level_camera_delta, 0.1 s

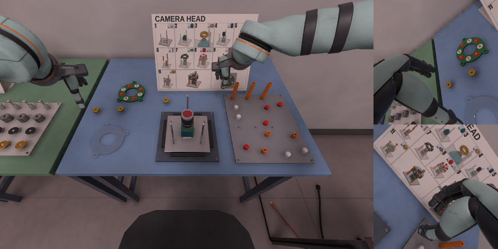R 117 343 421, 0 100 0, -12 0 99, 32, tips 13 16 104, 20 61 105, 6 61 105. L -285 302 315, 0 100 0, 34 0 -94, 81, tips 13 10 103, 18 -89 104, 3 -90 105. Base. Head 0 48. Camera 508, 0 82 58, 100 0 0

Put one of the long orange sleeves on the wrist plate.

R536521533501506500495t500501500i500499500m500499500 L500500500 E500500
